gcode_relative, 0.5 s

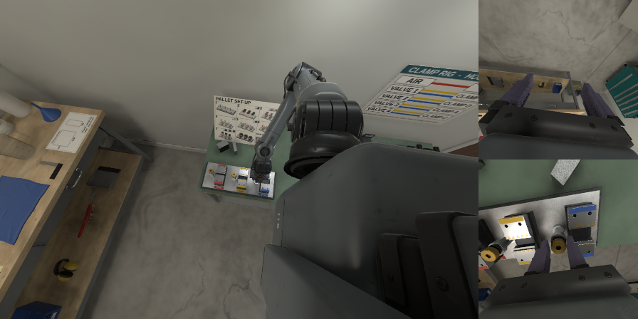R 107 -296 126, 0 0 -100, -100 -5 0, 34. L 337 423 304, 36 22 -91, -14 97 18, 94. Base. Head -80 69. Camera 170 -55 998, 6 -36 -93, -98 -17 0

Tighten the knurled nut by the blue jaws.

T1 G91 G1 X0.5 Y-0.7 Z0.8 A0.0 B0.0 C61.8 S33.7
